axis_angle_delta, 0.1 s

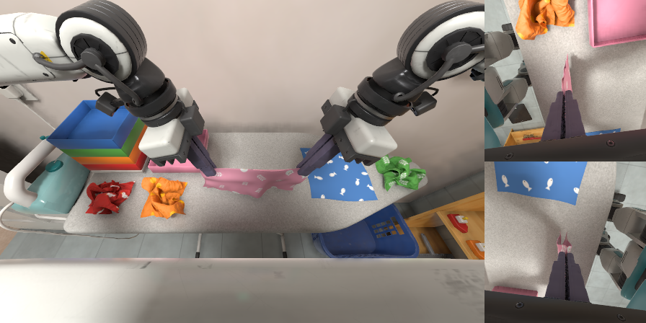R 344 -144 1028, 0 26 -97, -100 0 0, 2. L 343 76 1027, 0 -26 -97, 100 0 0, 2. Base. Head 0 55. Camera 142 0 1345, 57 0 -82, 0 -100 0

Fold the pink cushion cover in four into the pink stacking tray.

right position: 0.0 0.0 0.0; rotation: -0.74 0.28 0.61 0.1; gripper: 0.1
left position: 0.0 0.0 0.0; gripper: 0.1
base: 0.0 0.0 0.0
head: -0.1 -0.1
